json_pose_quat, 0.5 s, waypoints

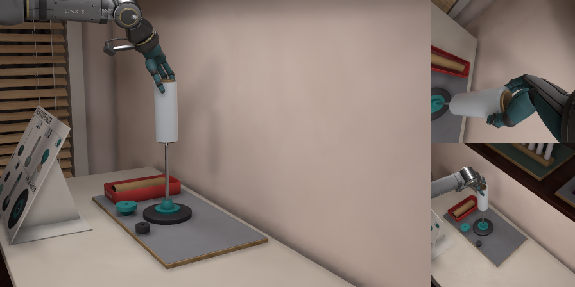R 654 -17 1113, 26 -25 -93, 69 72 0, 49, tips 13 8 105, 18 70 105, 3 69 105. Base. Camera 148 -1105 1241, 50 84 -22, 86 -51 1
{"arm": {"position": [0.654, -0.017, 1.113], "rotation": [0.170, 0.367, 0.912, -0.068], "gripper": 0.049, "thumb": [0.013, 0.008, 0.105], "index": [0.018, 0.070, 0.105], "middle": [0.003, 0.069, 0.105]}, "base": [0.000, 0.000, 0.000]}

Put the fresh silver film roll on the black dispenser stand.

{"arm": {"position": [0.655, -0.017, 0.983], "rotation": [0.168, 0.366, 0.913, -0.071], "gripper": 0.034, "thumb": [0.015, 0.042, 0.096], "index": [0.017, 0.047, 0.101], "middle": [0.004, 0.056, 0.102]}}
